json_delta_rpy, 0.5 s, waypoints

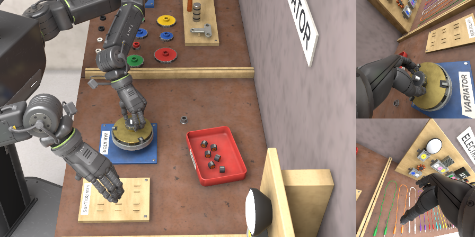R 561 -307 342, 0 0 -100, 100 0 0, 81, tips 13 -10 103, 18 89 104, 3 90 105, -11 90 102, -24 88 86. L 423 104 98, 0 0 -100, -90 43 0, 44, tips 13 -11 105, 20 -67 105, 6 -67 105, -9 -36 47, -18 -35 43. Base. Camera 979 -905 1235, -27 66 -70, 92 39 1

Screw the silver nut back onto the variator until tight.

{"right": {"position": {"x": 0.0, "y": 0.0, "z": 0.1}}, "left": {"position": {"x": -0.4, "y": -0.1, "z": 36.1}, "grip": 0.62, "thumb": {"thumb_x": 0.1, "thumb_y": 3.2, "thumb_z": 0.0}, "index": {"index_x": -1.0, "index_y": -3.4, "index_z": 0.0}, "middle": {"middle_x": 0.0, "middle_y": -3.0, "middle_z": 0.0}, "ring": {"ring_x": 0.0, "ring_y": 2.0, "ring_z": 5.0}, "little": {"little_x": 0.3, "little_y": 2.4, "little_z": 6.7}}, "base": {"forward": 0.0, "left": -0.1, "turn_left": 0.0}}
